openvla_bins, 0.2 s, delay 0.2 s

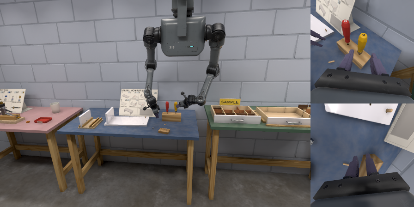R 15 118 1729, 22 68 70, -28 -64 71, 24. L 234 23 1703, -35 27 90, 90 -18 40, 50. Base. Camera 748, -4 -95 -32

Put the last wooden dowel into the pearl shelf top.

144 131 116 123 111 81 65 128 128 128 128 128 128 136 128 128 128
